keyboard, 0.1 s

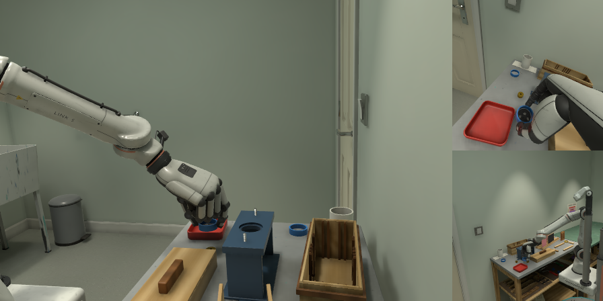R -69 353 864, 10 95 28, 95 -1 -30, 27, tips 22 32 177, 21 99 178, 9 64 89, -14 61 79, -31 60 72. Camera 1245, -1 19 98, 100 6 0

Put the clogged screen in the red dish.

> a9 r5 w6 e3 x15
